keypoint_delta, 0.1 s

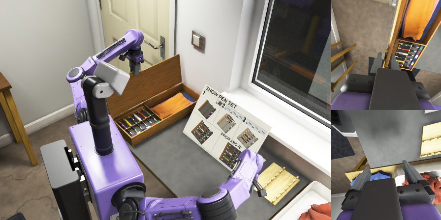R 301 1139 769, 0 100 0, 77 0 64, 92. L -162 1043 1486, -5 100 5, 64 7 -77, 24. Base. Camera 1309, 0 66 75, 100 0 0

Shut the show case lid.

R500500500 L500502500499500500499500500 B500500500
